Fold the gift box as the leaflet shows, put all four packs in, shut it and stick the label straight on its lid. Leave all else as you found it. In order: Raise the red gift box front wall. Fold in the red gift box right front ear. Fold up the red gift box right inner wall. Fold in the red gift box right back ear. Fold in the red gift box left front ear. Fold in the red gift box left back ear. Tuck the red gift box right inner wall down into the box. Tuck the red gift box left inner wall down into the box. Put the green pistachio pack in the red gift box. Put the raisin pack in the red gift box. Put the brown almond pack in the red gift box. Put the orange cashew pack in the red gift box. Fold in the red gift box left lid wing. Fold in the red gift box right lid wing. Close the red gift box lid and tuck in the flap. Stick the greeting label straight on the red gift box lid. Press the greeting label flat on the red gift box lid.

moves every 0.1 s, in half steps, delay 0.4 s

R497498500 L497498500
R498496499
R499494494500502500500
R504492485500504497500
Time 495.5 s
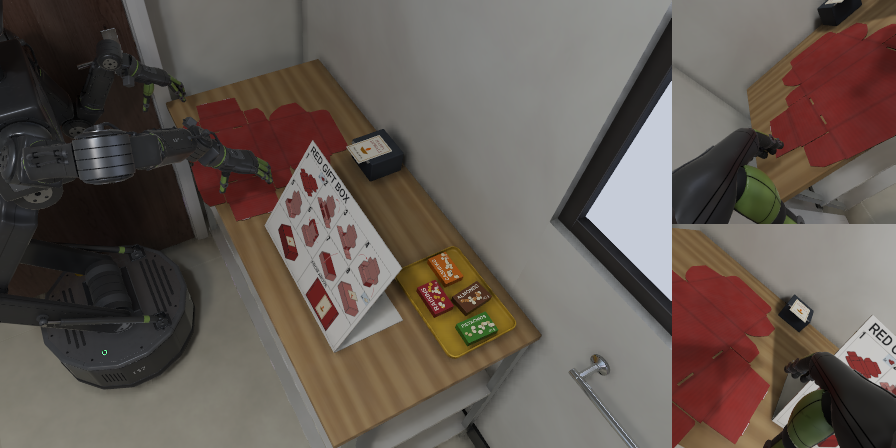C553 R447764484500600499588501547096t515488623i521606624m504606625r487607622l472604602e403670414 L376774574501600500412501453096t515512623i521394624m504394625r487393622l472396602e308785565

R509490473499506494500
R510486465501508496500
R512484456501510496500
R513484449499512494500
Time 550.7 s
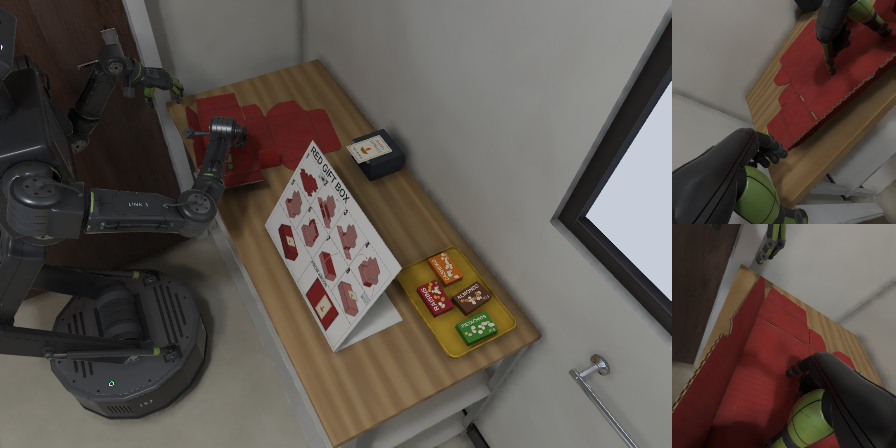C553 R429796540501600501496499600068t515489624i515601625m506544574r490540566l479539560e424745442 L375777579493598519406500465068t515495625i521412626m504412625r488411622l472410609e308784547

Ri501488502 L512558502
Rt501510503 L525540507
L540512511500502500500
L551488513498506499500
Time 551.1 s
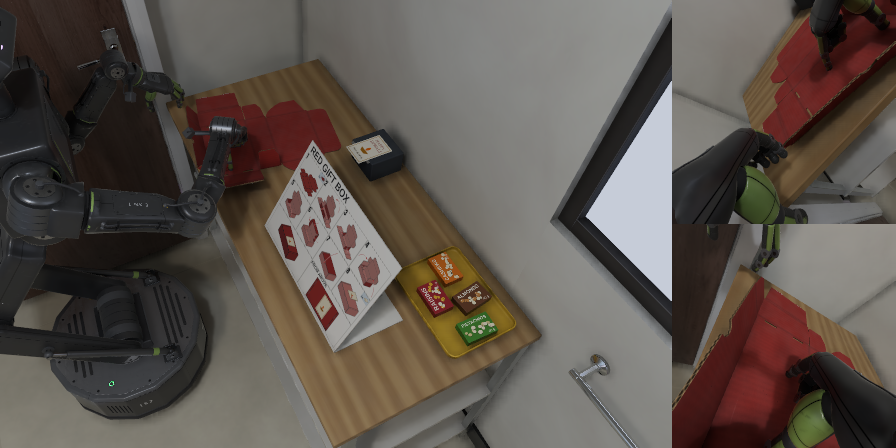C553 R429796540501600501496499600067t515489623i515600625m506544574r490540566l479539560e424745441 L375785579493598519406500465068t515495625i521412626m504412625r488411622l472410609e303785542

Ri500489502 L556480510494508498500i500499499
Rt501510502 L556480501490508497500
L553480489485510496500
L546482475482510493500i500498500e550496499
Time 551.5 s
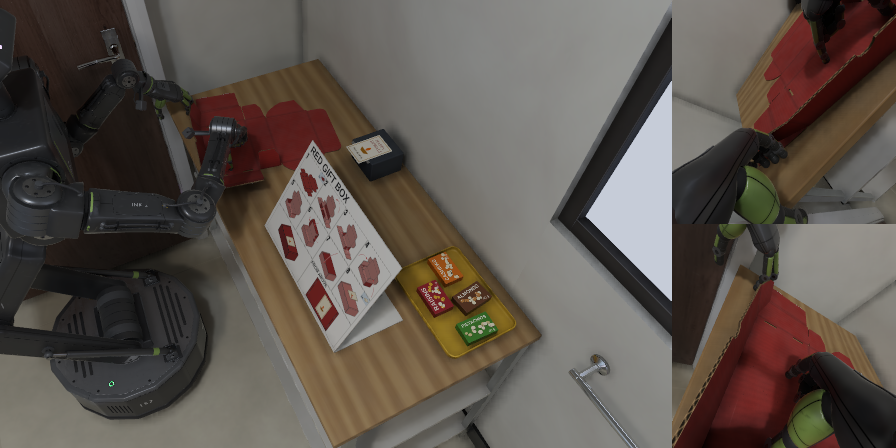C553 R429795540501600501496499600066t515490624i515599625m506544574r490540566l479539560e424745441 L383789582493598519406500467067t515495625i521413626m504412625r488411622l472410609e307785543

Rt501510503 L534486461479508494500i500498500
L523490459482506493500
L510494475490504497500
L502498491
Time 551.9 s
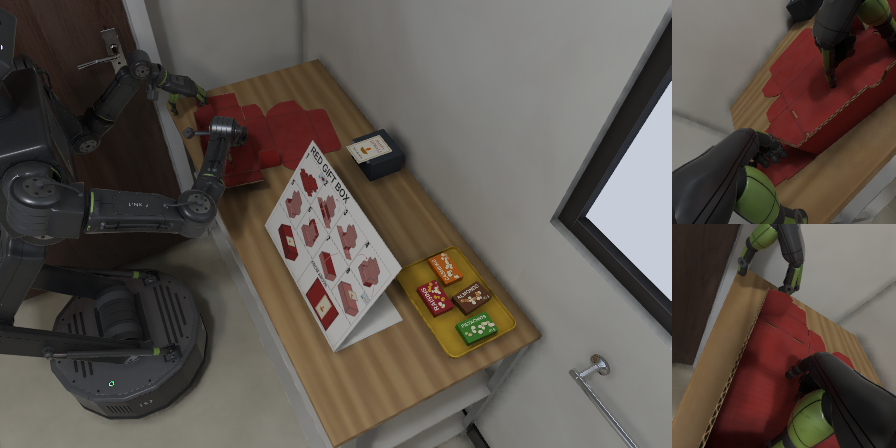C553 R429795540501600501496499600065t515491624i515598626m506544574r490540566l479539560e424745441 L394785579497600508404500473068t515495625i521412625m504412625r488411622l472410609e319784547

Li501499500
hold
Li501500500
L503498497t500497499i500506500m500505500r500505500l500507501
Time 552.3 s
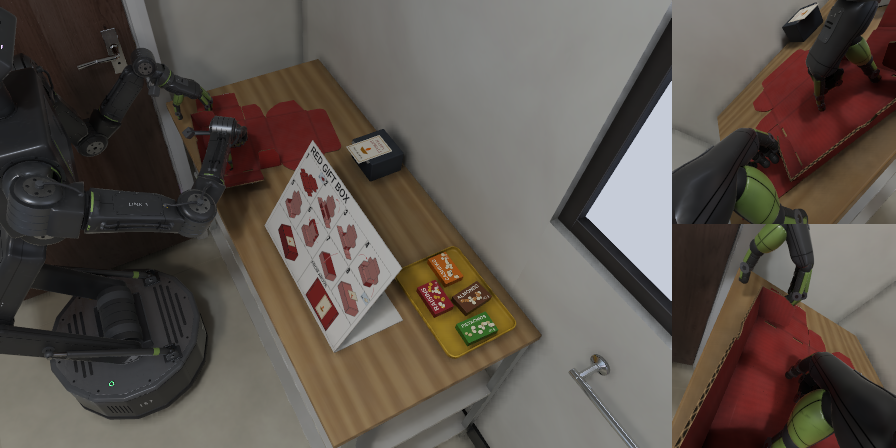C553 R429795540501600501496499600064t515492624i515598626m506544574r490540566l479539560e424745442 L397784574500600500403500476068t515495625i521411625m504412625r488411622l472410609e322784545

Ri501490502 L505500494t500497500
L508502491t500496500i500506500m500505500r500505500
L508502491t500495500i500505500m500505500r500505500l500503500
L508500491i500505500m500505500r500505500l500503500
L506500489t500496500i500505500m500505500r500505500l500503500
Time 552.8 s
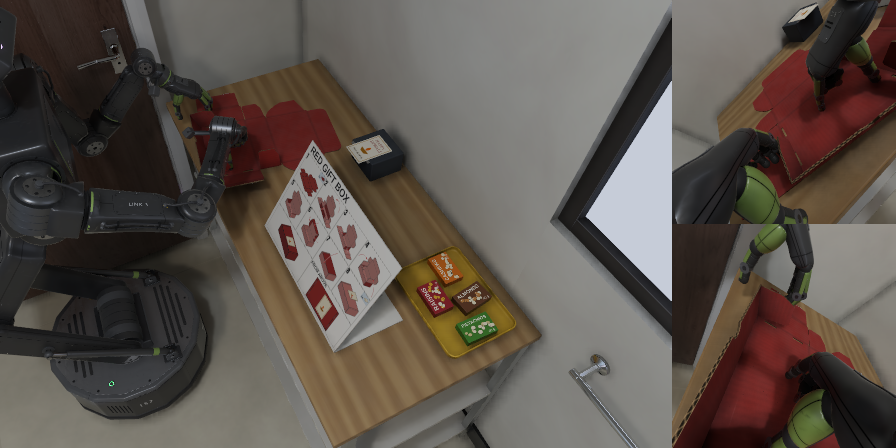C553 R429795540501600501496499600064t515492624i515598626m506544574r490540566l479539560e424745441 L397784573500600500403500476064t515493624i521414625m504414625r488414622l472414609e323784545

L505500491t500496500i500505500m500505500r500505500l500503500
L505498491t500496500i500505500m500505500r500505500l500503500
L503498490t500496500i500504500m500505500r500505500l500503500
L504500488t500496500i500504500m500505500r500505500l500503500
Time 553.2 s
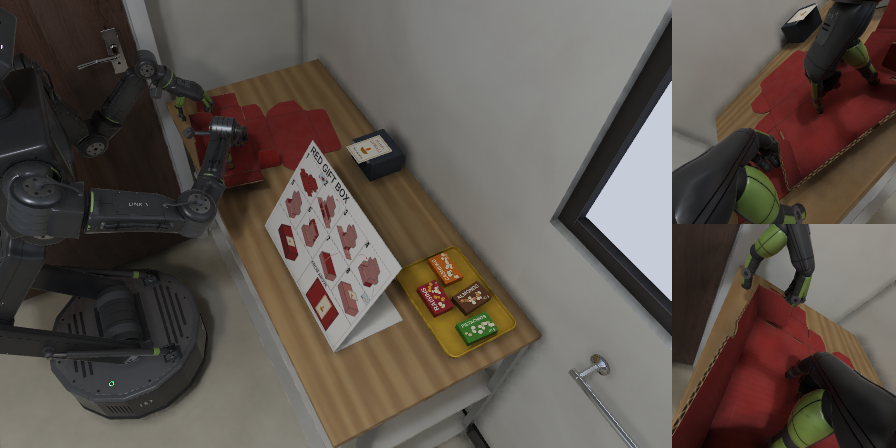C553 R429795540501600501496499600064t515492624i515598626m506544574r490540566l479539560e424745441 L399785572500600500403500476053t515488624i521421625m504420625r488420622l472419610e323784544

L504500488t500496500i500504500m500505500r500505500l500503500
Rt501508502 L503500490t500495500i501504500m500505500r500505500l500503500e496500505
L502500491t500501500i501504500m500505500r500505500l500503500e490498512
Rt500508502 L502498491i500499500m500505500r500505500l500504500e489498514
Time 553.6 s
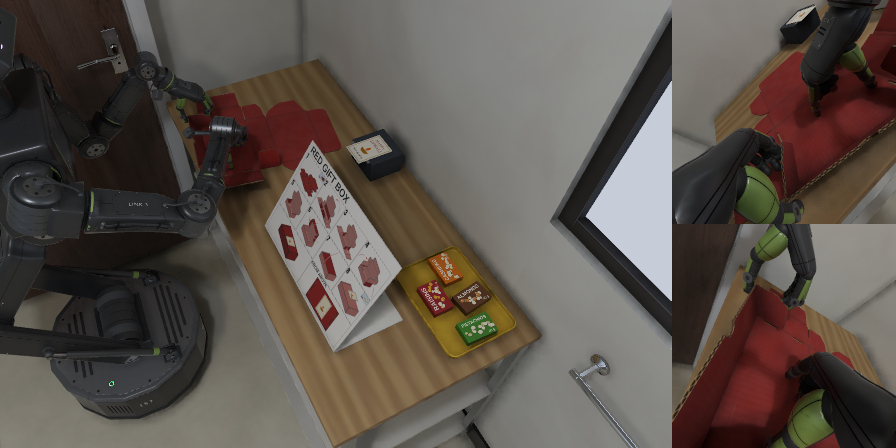C553 R429795540501600501496499600064t515492624i515598626m506544574r490540566l479539560e424745441 L400785570500600500403500476042t515484624i521426625m504426625r488426622l472423610e324785543

L502498491m500505500r500505500l500504500e491498511
L502500491i500498500m500505500r500505500l500504500
L500500490m500505500r500505500l500505500
L499500492m500505500r500505500l500506500
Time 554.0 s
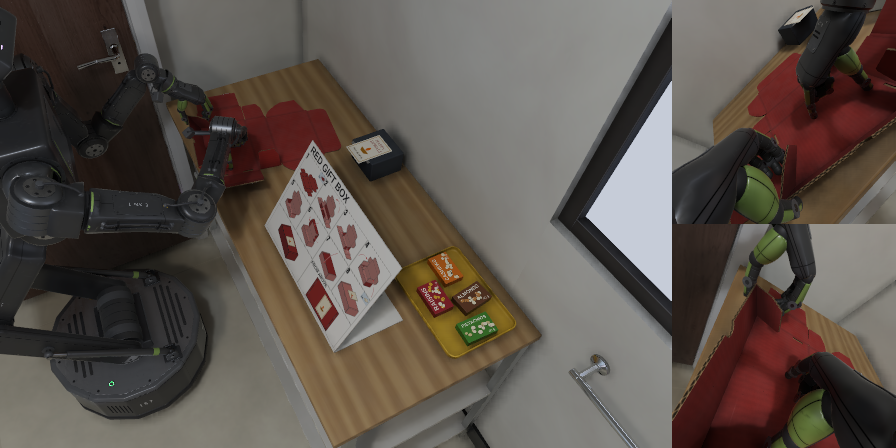C553 R429795540501600501496499600064t515492624i515598626m506544574r490540566l479539560e424745441 L400785568500600500403500476035t515482625i521431625m504433625r488432622l472426610e322784545

L499500492m500505500r500505500l500506500
L501500493m500505500r500505500l501506499
L501500493m500505500r500505500l501507499
Lm500505500r500505500l500506500
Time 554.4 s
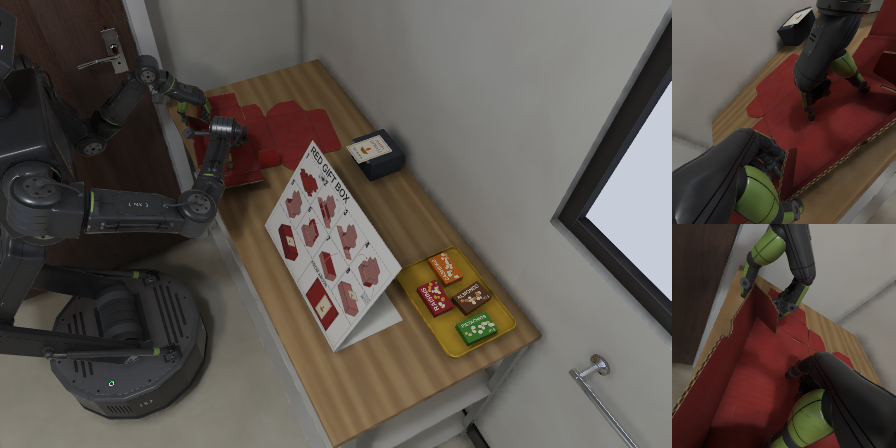C553 R429795540501600501496499600064t515492624i515598626m506544574r490540566l479539560e424745441 L401785567500600500403500476035t515483624i521429625m504439625r488438622l472432610e322784545

Rt500507502 Lt500496500m500501500r500501500l500501500
Lt501488498i500504499m500502498r500496500l500498500
Lt501480496i500508498m500503497
Lt501486497i500506499
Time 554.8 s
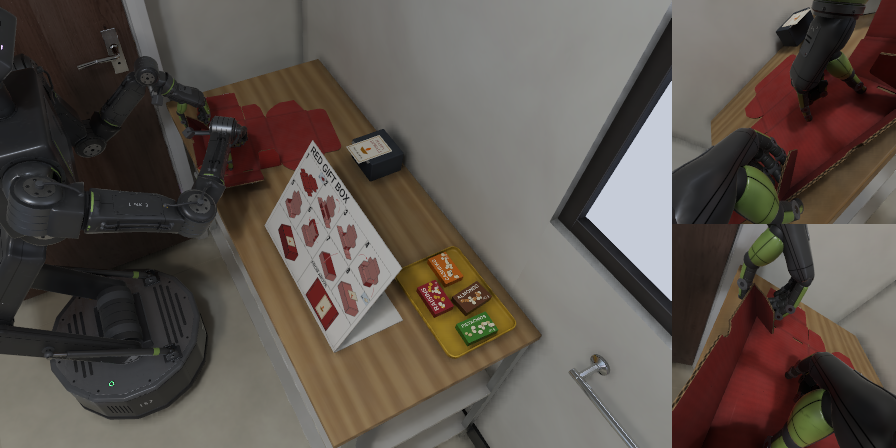C553 R429795540501600501496499600064t515492624i515598626m506544574r490540566l479539560e424745441 L401786565500600500403500476032t515484624i521429625m504445626r488445622l473440609e321785544

Lt500492499i500504500m500507498r500501500l500502500
Ri500490502 Li500502500m501507498r500503500
Lt500495500i500503500m501507498l500503500
Li500503500m501507498r500503500l500503500
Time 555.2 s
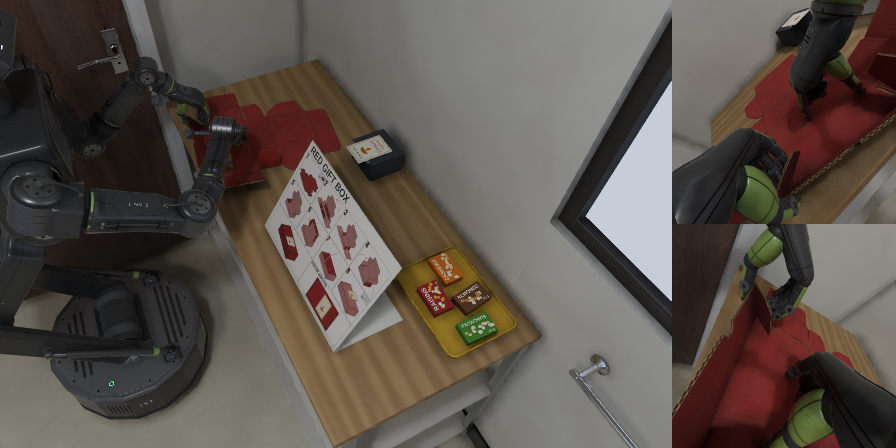C553 R429795540501600501496499600064t515492624i515598626m506544574r490540566l479539560e424745441 L401786565500600500403500476018t515472623i521434624m504445625r488442622l472440609e321785544

Lt500494499i500503500
L501498498t500493499i500503500m500507498r500503500l500503500
Lt500492499i500503500r500503500l500503500
Lm500506498r500503500l500503500
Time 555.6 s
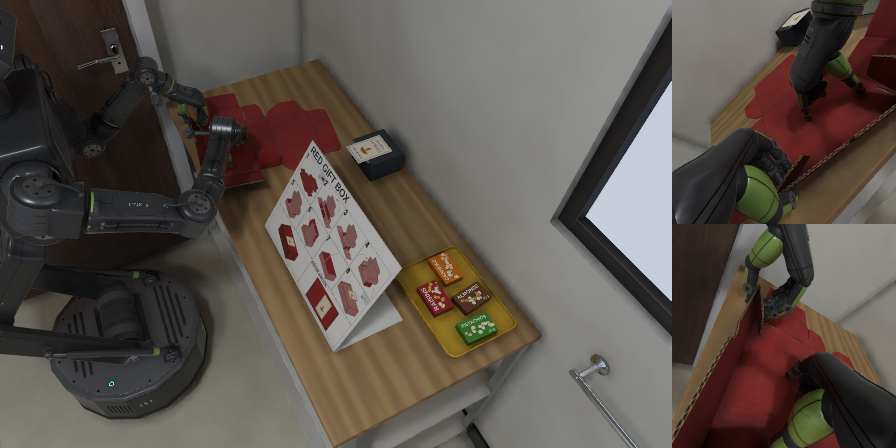C553 R429795540501600501496499600064t515492624i515598626m506544574r490540566l479539560e424745441 L401786565500600500403500476012t515471623i521437624m504449624r488444622l472442609e321785544

Lt501491498i500502499m500507497r500503500l500503500
Lt501491498i500503499
R501514493 Lt501489497i500503499m501508496r500502500l500502500
R501504493i501491502 Lt502485496i500504499m502509496
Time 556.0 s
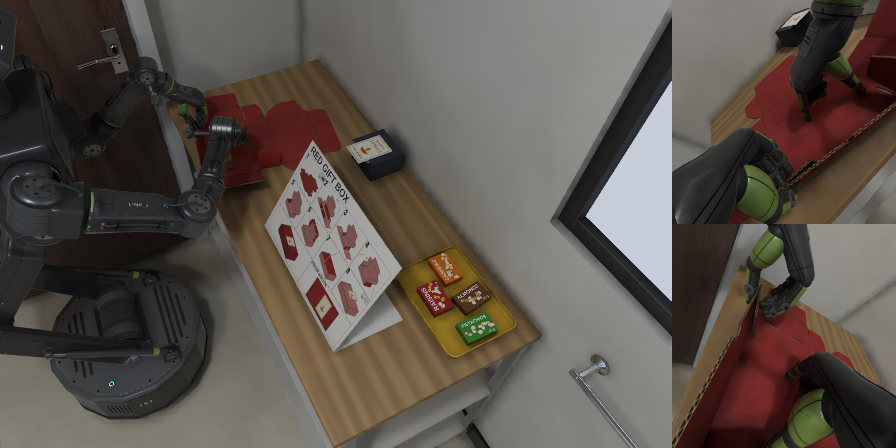C553 R429795540501600501496499600064t515492624i515598626m506544574r490540566l479539560e424745441 L401785565500600500403500476008t515469624i521441624m504451625r488448622l472446609e322785544

R502492491t501506501 L500498497t502483495i500504499
R504492485499498502500 L503500487500498500500t502481493i499505498m501511494
R509494479500496500500t501500500i500497500 L504500475500496500500t502479492i499505498m501513493
R510498475500494500500t499495499i500501499 L504500467500494500500t501478491i500505498m500515492
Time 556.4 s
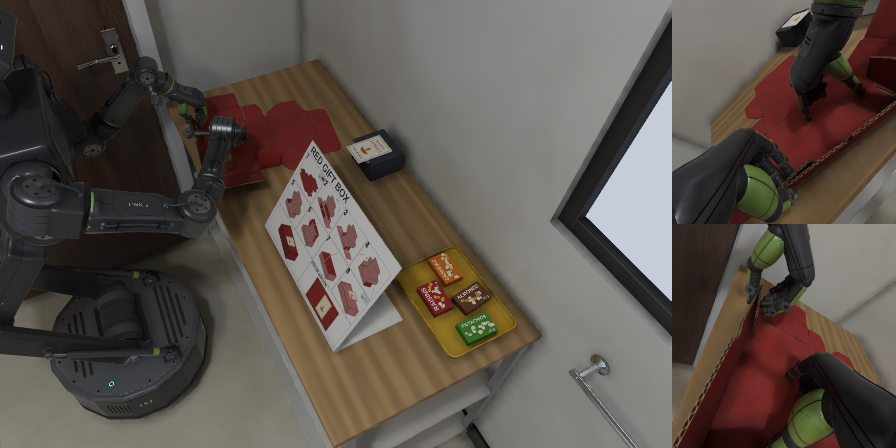C553 R429795540501600501496499600063t515492624i515597626m506544574r490540566l479539560e424745441 L401785565500600500403500476005t515468624i521444623m503452625r488451622l472449609e322785544

R510498475500494500500t499494499i500506499 L505500465499494502500t500477491i500505498m499515491r500501500l501501500e501502493
R512498476500494500500i499511498 L505500468499494502500i500506498r500502500l501502500e497498507
R510500478500494500500i500510498 L505500471500492500500e499498504
R512500476500494500500i500506498 L507500469500492500500t501480493i500505499m502513493l500501500
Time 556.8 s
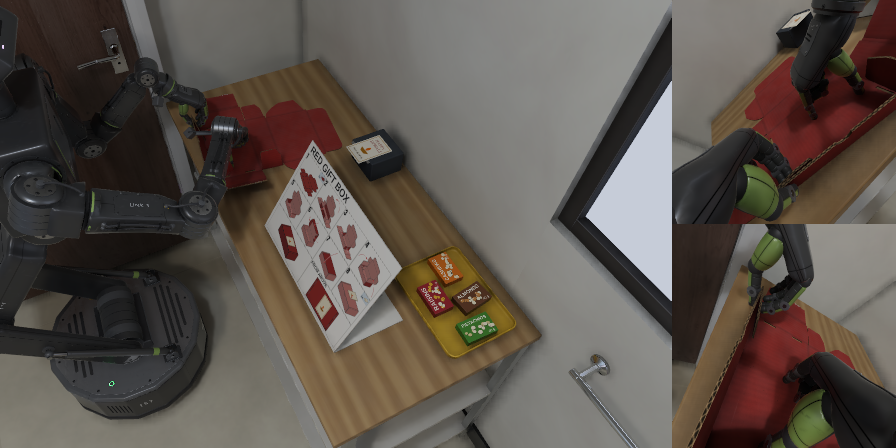C553 R431794537500600500494500600054t516497625i516589628m506544574r490540566l479539560e425744438 L402785563501600500403501475002t516466623i520448622m505451626r488451622l472449609e322785542

R512500476500494500500 L506500467500494500500t501477491i500506497m502513492
R512500476500496500500 L506500467499494502500e507500495
R512500476500496500500 L507502469499494502500e502496510
R507504485500496500500i499505499 L505500481t500477491e501496511
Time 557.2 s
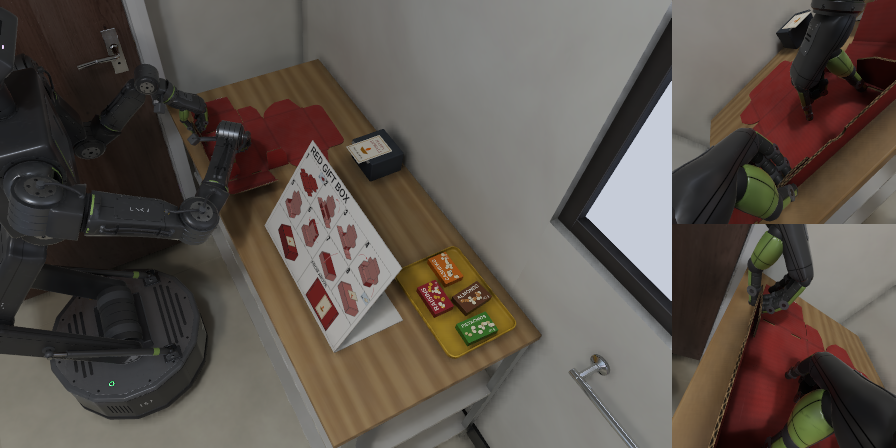C553 R433795532500600500490500599065t515492624i515600626m506544574r490540566l479539560e426744434 L403785556501600500405501470001t516466623i520448622m503452626r488453622l473451609e322785542

R501512496
R498516499i500505499
R498520499
R498522499
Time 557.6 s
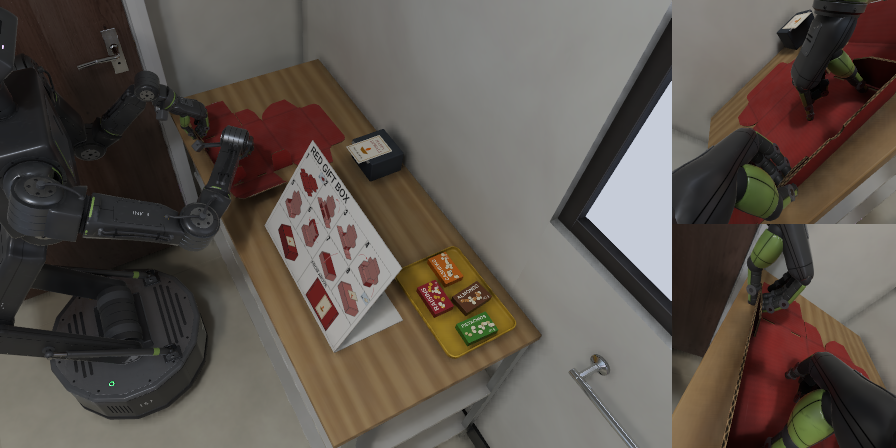C553 R436795527501600500486500599064t515492624i515598626m506544574r490540566l479539560e427745431 L404785550500600500406500466001t516466623i521447622m504452626r488453622l472451609e323785542

Rt501503501
R499520494t501503501i500498501
Rt501508502i501492502m500500498r500500498l500501498 Lt499478492i499507498m502514492
Rt501513503i501487503m500500497r500500497l500500497
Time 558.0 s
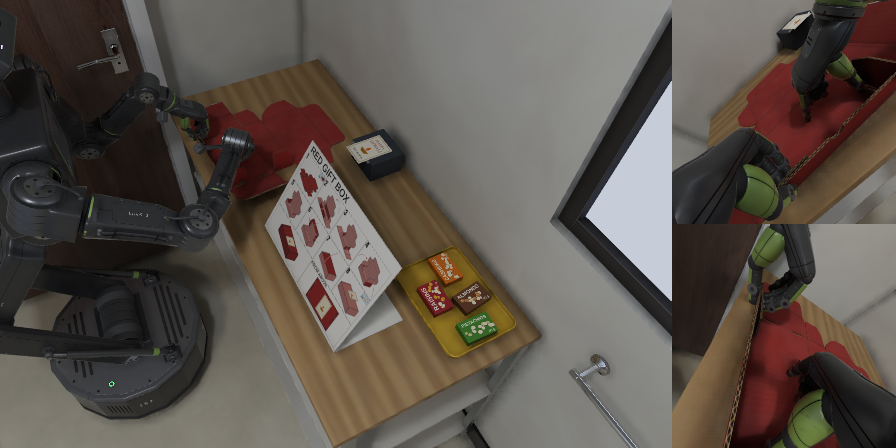C553 R436796528501600501486499599069t514489623i515602625m506544574r490540566l479539560e426745432 L404785550501600500406500466001t516465623i521447622m504452626r488453622l472451609e323785542

Rt501512503i501488503m500500497l501500497 Le506506479
Rt501511503i501492502m500500497r500500497l501500497 Le514510457
Rt501508502i501495501m500500497r500500497 Le517512447
Rt501507502i501498501m500500497l500500498 Le516508451
Rt501510502i501495501m500500497r500501497l500501498 L498502499502500501500t498478491i500508496
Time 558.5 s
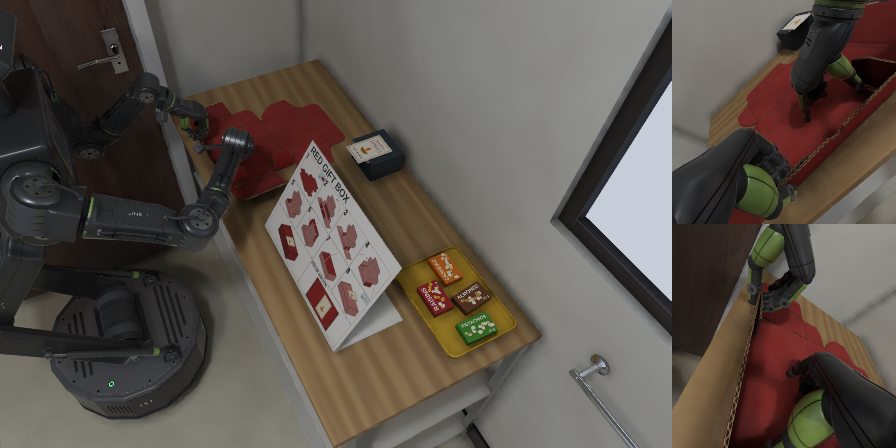C553 R436796528501600501486499599068t514489623i515600625m506544571r490540564l479539557e426745431 L404785550501600500406500466001t516465624i520447623m504452626r488453622l472451609e323785541

Rt501511503i501494502m500500497
Rt500509502i500496501m500500497
Rt501507502i500498501m500500499r499501499l500501499 L500502500
Rm500500501r499501500l500500501
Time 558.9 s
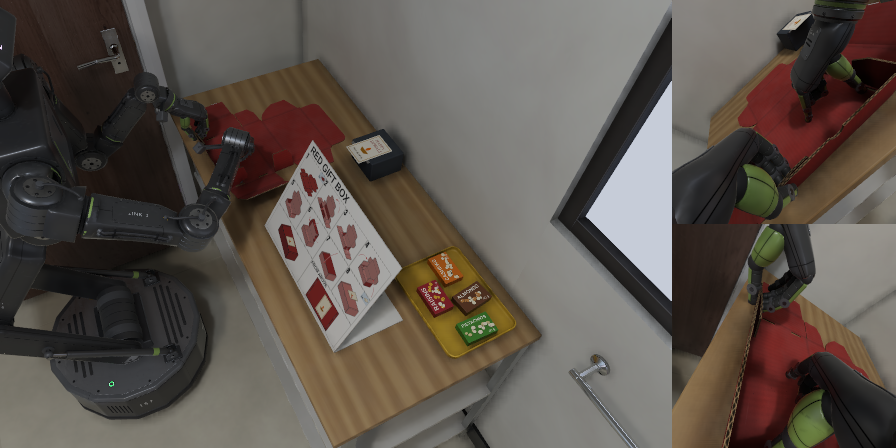C553 R436796528501600501486499599068t514489623i515600626m506544568r491540560l479540554e426745431 L404785550501600500406501466001t516465624i520447623m504452626r488453622l472451609e326787532

Rt501507502i501496501l500500501 Lt498481493i500506498m502512493
Rt501506502i501497501 L502500501t499492498i500503499m501505497
Rt501505502i501499501m500500502r500500501 L502496501t500501500i500499500m500499500r500499500l500499500e504498511
Rm500500502r500499502l500499501 L503494503t500503500i500497500m501497500r500497500l500497500e502496520
Rt501509503i501494502m500500501r500500501 L505490504t500504499i500495500m500495500r500495500l500495500e503494525
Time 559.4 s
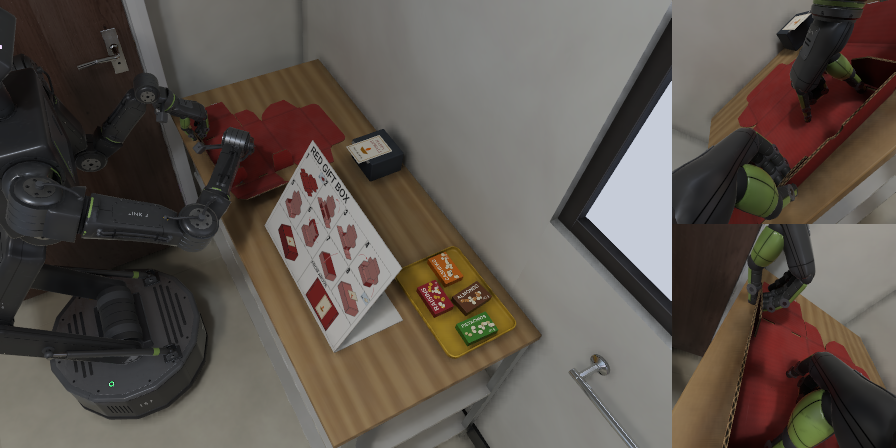C553 R436796528501600501485499599068t514489623i515600625m506544566r490542559l479541554e426745432 L404785550501600500406501466001t516466624i520447622m503452626r488453622l472451609e326787532

Ri500493502m500500499r500500499l500500499 L504472508t499513500i500486502m500475501r500477500l499478501e512486546
Rt500508502i500494501m500500498r500501498 L506450515t499522499i501470502m500475500r499472501l499474501e522476569
Rt500506502i500496501 L512440533500512497500t499522499i501472501r500479500e525464584
Rt501504502i501498501m500500501r500500501l501500501 L521444553501528496500i501485500m501490498l501489499e524462578
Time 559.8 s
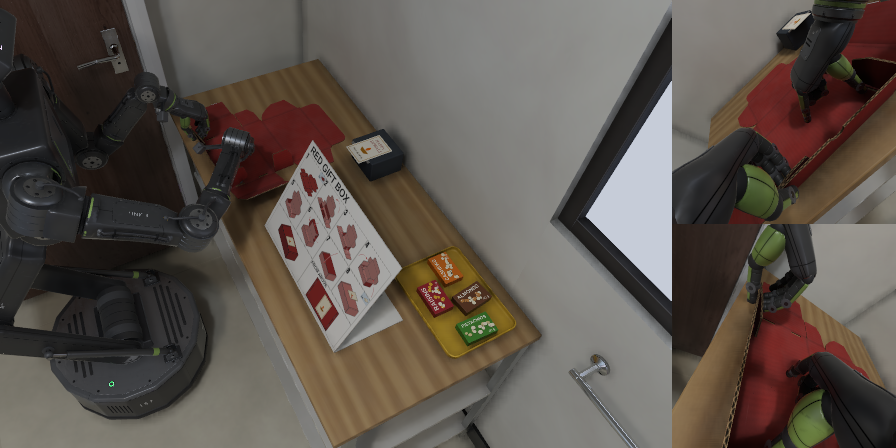C553 R436796528501600501486499599068t514489623i515601625m506544568r490541561l478540555e427745431 L405784550500600500406500466009t516470624i519444623m504449626r488450622l473448609e326786535

Ri501500500 L532460569499542494500t500499500i501501500r501494499l501493499
Rt501504501m500500503r500499502l501500502 L544474576499552492500t500493501i501506501
Rt501507502i501497501r500499502 L552490583499558492500t500492501
Rr500500501 L557504585498562490500r500499500
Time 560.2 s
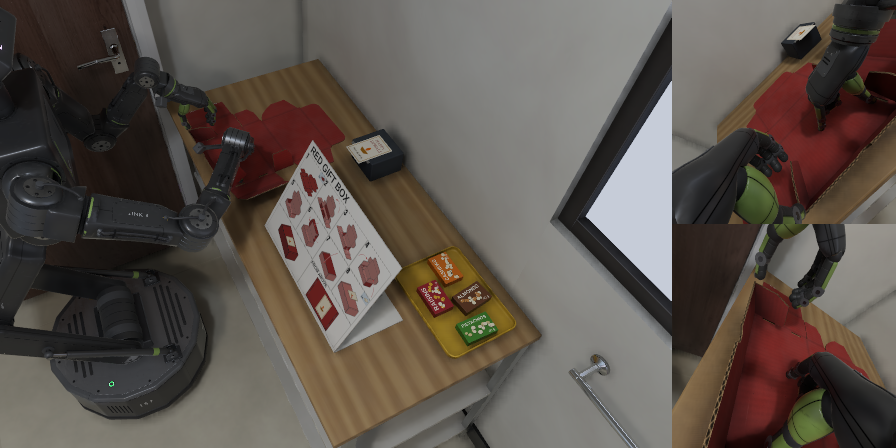C553 R436796528501600501485499599068t514489623i514600626m506544567r490542559l478540554e426745431 L408773557502600501403502475060t515494623i520414625m504424626r487424622l472423610e331780551

Ri500497501m500500499 L556510584498562490500
Rt500505502i500498501m500499500 L554510580499558489500
Rt500507502i500497501m500500501 L540506555499542492500
Rt501512503i501492502m499500500 L518502522
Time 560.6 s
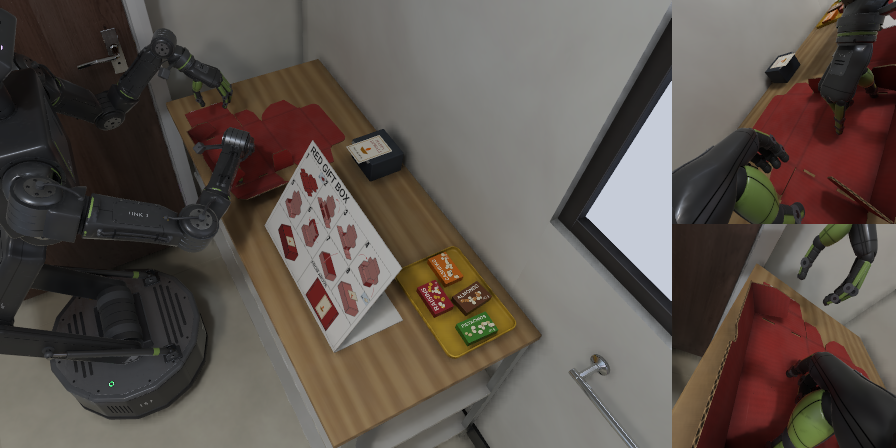C553 R436796528501600501486499599068t514489623i515601625m506544569r490541562l479540556e427745431 L419770575507600497402507518051t515487624i521420626m504421625r488420622l472418609e337770565

Rt501514503i501491502m500500497r500500497l500500498 L503502503501504498500
Rt500512503i500493502
Rt500511503i500494502m501500497l500500498
Rt500509502i500495501m500501498r500501498l500501498
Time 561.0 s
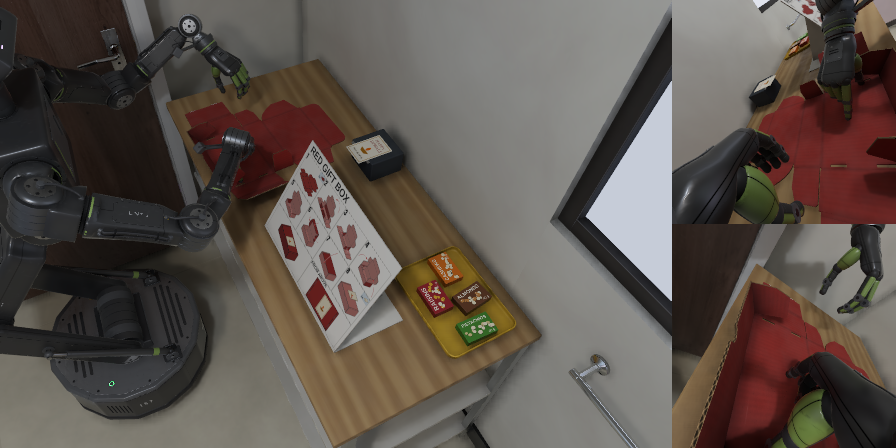C553 R436796528501600501485499599068t515489623i515600626m506544570r490541562l479540556e427745431 L427772587510599493412512546051t515486624i521420626m504421625r488420622l472418609e344759571

Rt501509502 Lt500501500i499499500m500501500
Lt500507501i498492501m500512495r500507498l500502500
Lt500516501i496485501m500526479r501527486l503519497
Rl500500501 Lt500520499i495479498m501531461r501537466l506539480
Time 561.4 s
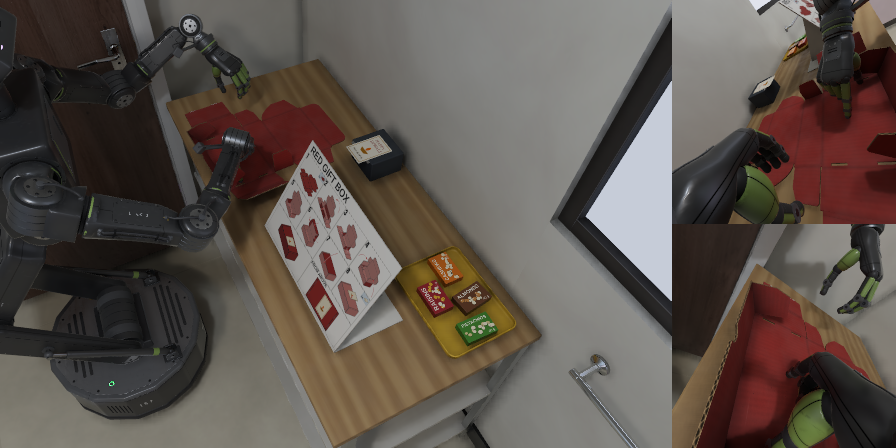C553 R436796528501600501485499599067t514489623i514599626m507544566r490541559l478541553e427745431 L427772587511599494412513547051t515486624i521420626m504421625r488420622l472418609e344760571

Lt500519497i496484497m502522461r502529452l506539459
Li498490497m501509473r501513464l502522457
Ll501504472
Lm500500494r500500497l501499492
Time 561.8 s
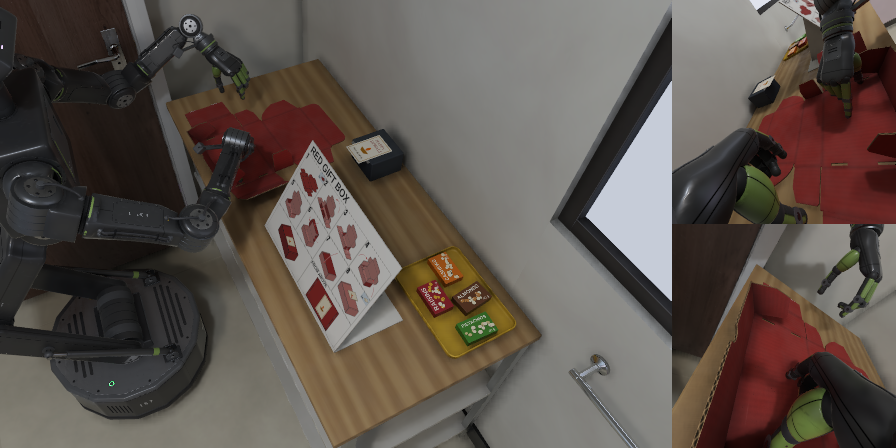C553 R436796528501600502485498599067t515489623i514598626m506545565r490542558l478541552e426745431 L427772587511599494412513546059t515501625i517405626m505448603r489447606l477440604e344760571

Li500499500r500500498l501500498
Rt501509503i501498501m500500501r500500501 Lr500500498l501500498
Rt501508502i501499500l501499501 Ll500499497
Rt501507502i501500500m500499502r500499502 Lr500500498l500499499
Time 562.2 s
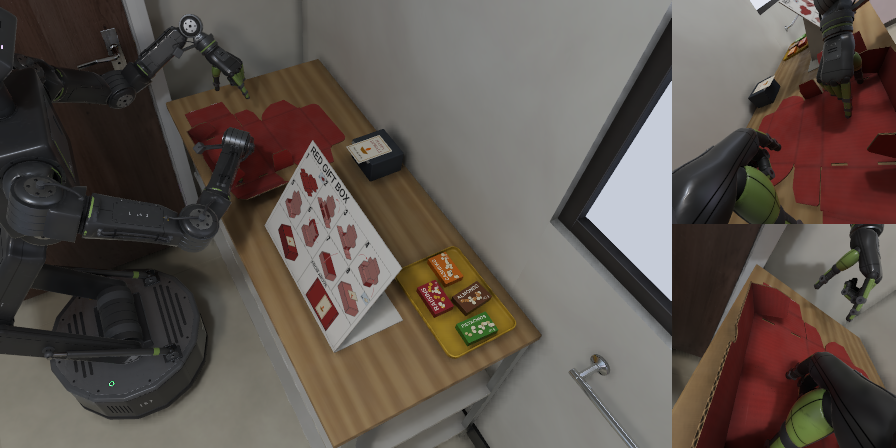C553 R436796528501600501485499599068t514488623i514598626m506545565r490542558l478541553e427745431 L427772587511599494412513546072t515512623i515395623m506456576r490460570l478462562e344760571

Rt501506502m500499502r500499502l501499502 Lr500500498
Rt500505502i500501500m500499503r500499503
Rm500500503l500499502 Lr500500498
Rt500508502i500498500m500500503r500500502
Rt501513503i501492502m500501500r499500500
Rt501515504i501489503m500500497r500501498l500501498
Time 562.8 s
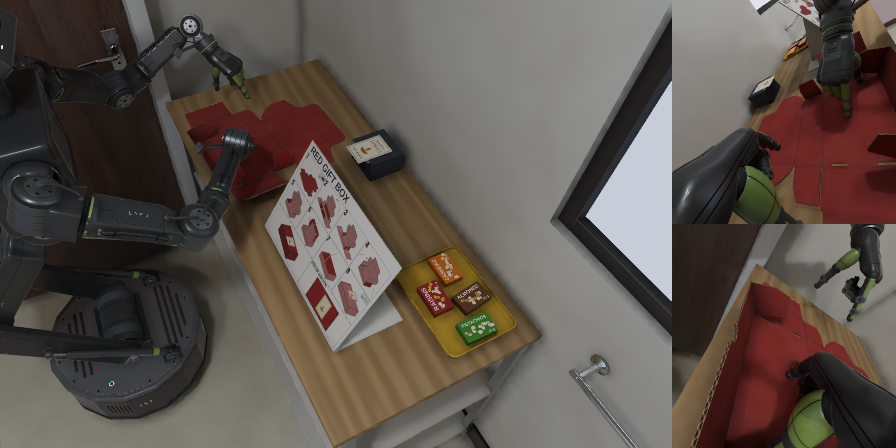C553 R436796528501600501485499599068t514488623i515599626m506544567r490541560l479540555e427745431 L427772587511599494412513546072t515512623i515394624m506456574r490460567l479461560e344760571

Rt501511503i501492502r500500497l501501498
Rt501509502i501495501m500500497l501501498
Rt501507502i501498501r500501498l500501498
Rr500501499l500500499
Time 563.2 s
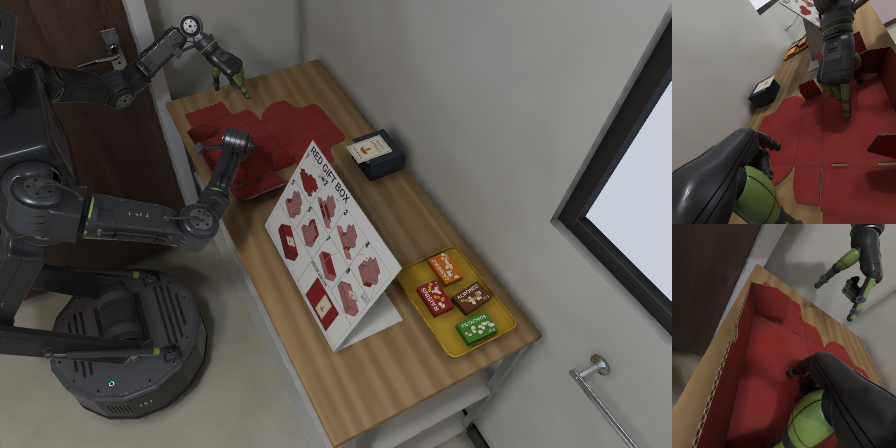C553 R436796528501600501485499599068t514489623i515601625m506544570r490541562l478539556e427745431 L427772587511599494412513546072t515512623i515394624m506456574r490460566l479461560e344760571

Rt500511503i500495501m500500501r500501500
Rt500514503i500491502m500500499r500500499
Rt500513503i500493502m500501498r499501498l500501499
Rt501510503i501496501
hold
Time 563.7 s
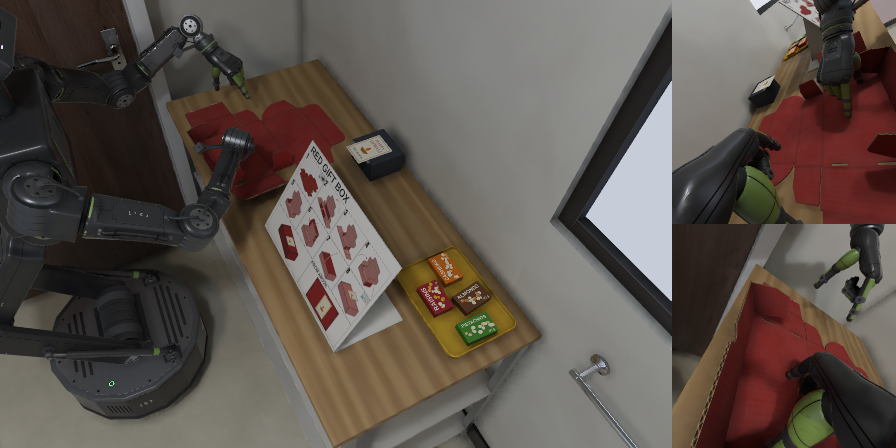C553 R436796528501600501485499599067t514489623i515598626m506544567r490542559l479540553e427745431 L427772587511599494412513546072t515512623i515394624m506456574r490460566l479461560e344760571

Rt501508502i501497501
Rt501507502i501497501m500499501r500499501l501499501
Rt500505502i500498501m500499503r500499502l501499502
Rr500499503
Rt500507502i500497501
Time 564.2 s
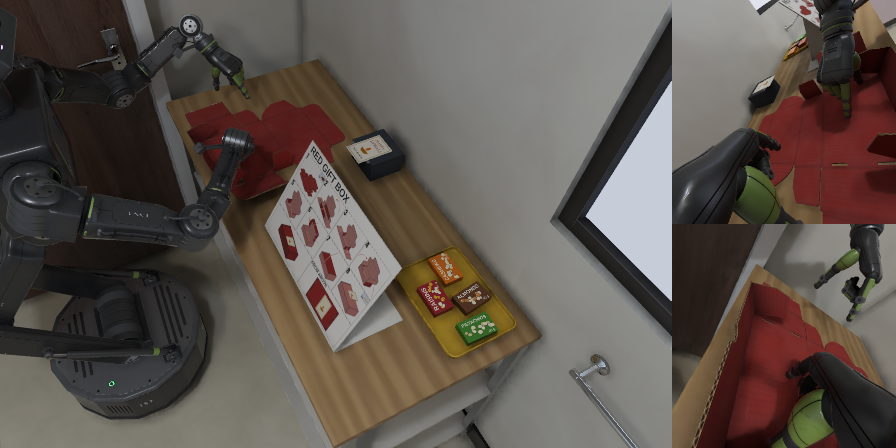C553 R436796528501600501485499599067t514490624i515600626m506545564r490543557l478541552e427745431 L427772587511599494412513546072t515512623i515394624m506456574r490460566l479461560e344760571

Rt501506502i501499500m500500501l500500501
Rt501505502i501500500m500500502r500500501
Rt501504501r500499502l500499502
Rt501506502m500500502
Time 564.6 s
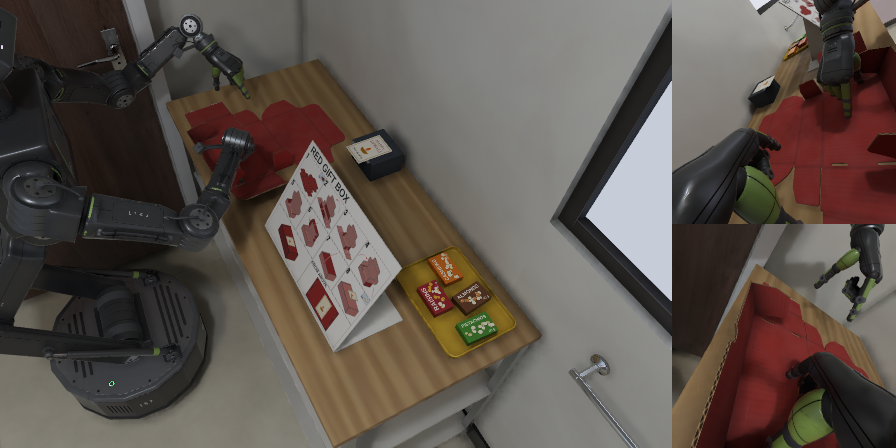C553 R436796528501600501485499599067t514489623i514599626m506544567r490541560l479540554e427745431 L427772587511599494412513546072t515512623i515394624m506456574r490460566l479461560e344760571

Rt501508502i501497501r500500501
Rt501511503i501495501m500500499r500501499l501501499
Rm500500497r500501498l501501498
Ri500495501r500500497l501501498
